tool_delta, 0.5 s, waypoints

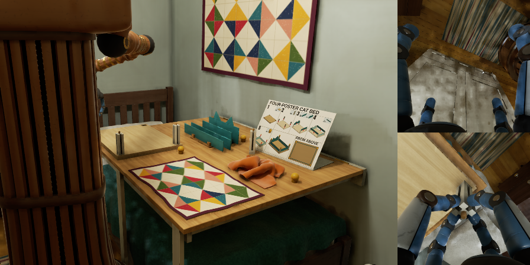R -637 515 2044, 1 100 0, -53 0 85, 24, tips 0 -21 178, 22 0 178, 0 22 177, -22 0 178. L -1024 605 1888, 0 100 0, 98 0 20, 195, tips 0 110 179, 110 0 179, 0 -110 179, -110 0 179. Base. Camera 645, 0 29 96, 100 -2 0

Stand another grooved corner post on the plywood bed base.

R500499509500500500485t500522486i467499478m501470481r532498479 L500500500500500500500 B500500500
